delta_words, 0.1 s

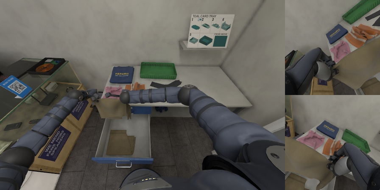R -143 599 477, -21 97 10, 1 -10 99, 2, tips 18 33 124, 22 51 126, 4 49 124, -12 47 121, -27 49 110. L -339 599 481, 4 99 10, -1 10 -99, 3, tips 20 -32 124, 21 -51 126, 7 -49 126, -13 -47 122, -28 -49 109. Base. Head -14 49. Camera 1224, 0 75 66, 100 0 0

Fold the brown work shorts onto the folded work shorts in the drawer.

R right 1 up 1 close 2t501536482i496476488m500493496r500500500l500500500 L right 1 up 1 close 3t500461481i497525487m498512493r500500500l500500500 B500500500
